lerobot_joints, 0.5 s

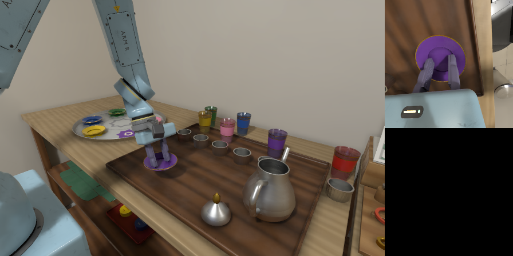R joints 16 28 19 139 -71 39 -35, 389 -69 59, -4 -34 -94, -99 11 0, 30. Torso joints 485. Base. Camera 104 -438 346, 70 60 -39, 65 -76 0
{"j1.pos": 16.2, "j2.pos": 27.7, "j3.pos": 18.9, "j4.pos": 138.6, "j5.pos": -71.2, "j6.pos": 38.6, "j7.pos": -35.5, "grip.pos": 42, "t1.pos": 485.4, "forward.pos": 0.0, "left.pos": 0.0, "turn_left.pos": 0.0}

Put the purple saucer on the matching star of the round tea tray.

{"j1.pos": 5.8, "j2.pos": 28.1, "j3.pos": 26.2, "j4.pos": 132.6, "j5.pos": -68.3, "j6.pos": 46.1, "j7.pos": -44.5, "grip.pos": 46, "t1.pos": 485.5, "forward.pos": 0.0, "left.pos": -0.1, "turn_left.pos": 0.0}
